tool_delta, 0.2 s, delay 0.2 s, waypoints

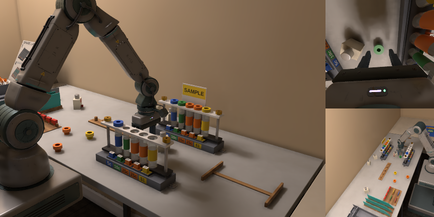R -53 524 1087, 0 100 0, -63 0 -78, 53. Base. Camera 582, 1 33 94, 100 -2 0

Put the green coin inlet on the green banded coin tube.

R500498516500500500499 B500500500
